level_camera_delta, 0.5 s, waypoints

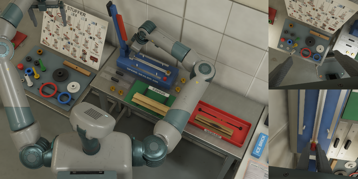R -33 1536 1198, -29 94 17, -49 1 -87, 17. L -417 1255 1167, 0 100 0, 100 0 0, 128. Base. Camera 2447, -1 85 53, 100 2 0

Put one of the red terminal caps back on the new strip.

R499517500499500500491 L500500500500500500500 B500500500
